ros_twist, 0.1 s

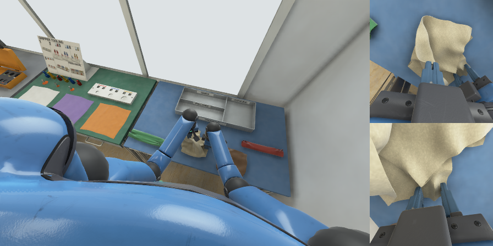R 479 -20 14, 0 0 -100, 100 0 0, 37. L 465 107 103, 0 0 -100, 50 -86 0, 3. Base. Camera 94 20 898, 49 15 -86, 29 -96 0

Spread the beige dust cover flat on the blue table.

right_twist: {linear: {x: -0.012, y: 0.001, z: 0.000}, angular: {x: 0.00, y: 0.00, z: 0.00}}
right_gripper: {position: 0.032}
left_twist: {linear: {x: 0.000, y: 0.000, z: 0.000}, angular: {x: 0.00, y: 0.00, z: 0.00}}
left_gripper: {position: 0.001}
cmd_vel: {linear: {x: 0.000, y: 0.000}, angular: {z: 0.00}}
